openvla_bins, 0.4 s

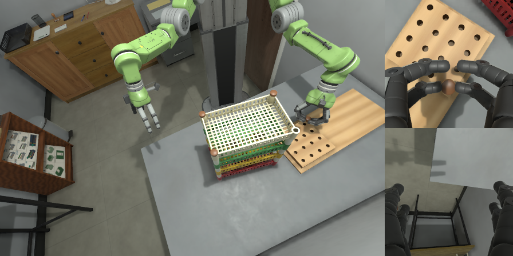R -195 -40 736, 5 71 71, 59 55 -59, 126, tips 18 -74 147, 18 74 147, -18 74 147, -18 -74 147. L 487 -24 748, -7 80 60, -84 -37 39, 8, tips 18 17 127, 18 -7 126, -18 -16 129, -18 16 130. Base. Camera 807, -18 -48 -86

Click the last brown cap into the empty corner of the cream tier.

128 128 128 128 128 128 255 128 128 128 128 128 128 128 128 128 128 128 128 93 118 64 128 128 128 16 128 128 128 128 128 128 128 128 128 128 128 128 128 128 128
